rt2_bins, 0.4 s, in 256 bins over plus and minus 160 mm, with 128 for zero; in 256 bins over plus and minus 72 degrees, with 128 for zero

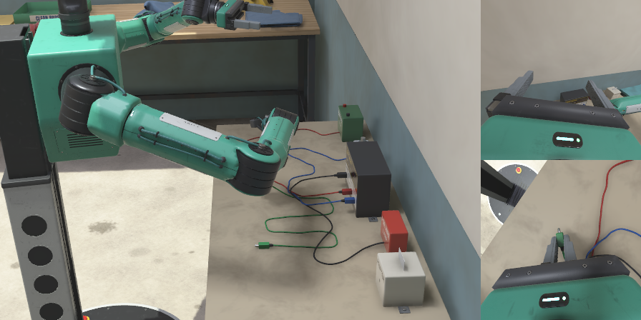R 513 -12 62, -23 26 -94, 75 66 0, 13. L 562 194 479, 88 -47 -7, -47 -87 -12, 110. Camera 198 -1704 993, 13 88 -45, 99 -17 -4

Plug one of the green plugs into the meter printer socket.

0 157 126 130 128 128 67 255 128 128 128 128 128 128 0
